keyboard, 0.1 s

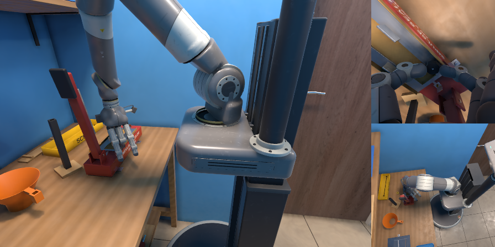R -293 432 711, 0 100 -1, 60 0 -80, 22, tips 0 -24 157, 30 110 168, 0 21 160, -30 109 169. Base. Camera 511, 0 43 90, 100 1 0

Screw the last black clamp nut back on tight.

> q11 z4 thumb 0 -1 0 middle 0 1 0
